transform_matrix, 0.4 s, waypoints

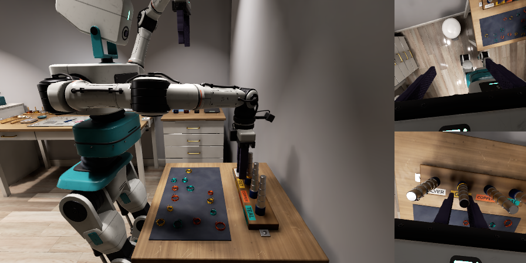R 582 -133 61, 0 0 -100, 10 -100 0, 33. L 340 180 514, 0 0 -100, 0 -100 0, 128. Base. Camera 511 -769 420, -12 94 -31, 99 12 -2
right matrix: 0.995 0.096 0.003 0.582 0.096 -0.995 0.000 -0.133 0.003 0.000 -1.000 0.061; gripper: 0.033
left matrix: 1.000 0.002 0.000 0.340 0.002 -1.000 -0.002 0.180 0.000 0.002 -1.000 0.514; gripper: 0.128
base: 0.000 0.000 0.000

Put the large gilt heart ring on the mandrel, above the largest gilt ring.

right matrix: 0.953 0.303 0.001 0.449 0.303 -0.953 0.001 -0.078 0.001 0.000 -1.000 0.055
left matrix: 1.000 0.002 0.000 0.340 0.002 -1.000 -0.001 0.180 0.000 0.001 -1.000 0.514
